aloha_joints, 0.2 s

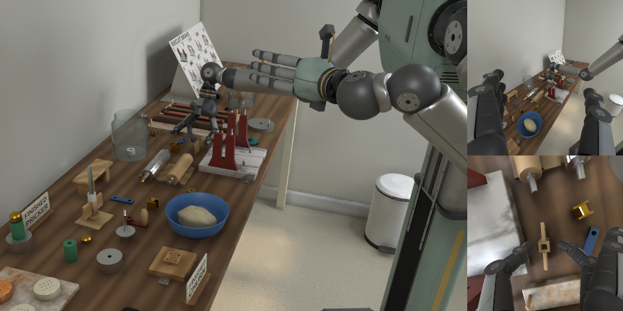R joints 30 0 44 65 -17 -93 6, 596 -390 42, 15 30 -94, 88 -47 -1, 36, tips 0 -28 145, 23 99 132, 0 26 146, -23 102 129. L joints -2 54 30 125 -65 38 147, 439 224 504, 29 -95 -13, -95 -27 -11, 126, tips 0 76 145, 23 -74 147, 0 -74 147, -23 -74 147. Torso joints 928. Base. Camera 643 1136 792, -10 -88 -47, -100 8 6
[-0.034, 0.936, 0.531, 2.189, -1.129, 0.660, 2.574, 1.00, 0.000, 0.076, 0.145, 0.023, -0.074, 0.147, 0.000, -0.074, 0.147, -0.023, -0.074, 0.147, 0.527, 0.009, 0.771, 1.140, -0.302, -1.622, 0.107, 0.29, 0.000, -0.028, 0.145, 0.023, 0.099, 0.132, 0.000, 0.026, 0.146, -0.023, 0.102, 0.129, 0.928, 0.000, 0.000, 0.000]

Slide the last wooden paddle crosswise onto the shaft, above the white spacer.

[-0.034, 0.936, 0.530, 2.189, -1.128, 0.660, 2.574, 1.00, 0.000, 0.076, 0.145, 0.023, -0.074, 0.147, 0.000, -0.074, 0.147, -0.023, -0.074, 0.147, 0.526, 0.008, 0.771, 1.143, -0.302, -1.622, 0.108, 0.27, 0.000, -0.025, 0.145, 0.023, 0.102, 0.129, 0.000, 0.023, 0.146, -0.023, 0.102, 0.129, 0.928, 0.000, 0.000, 0.000]
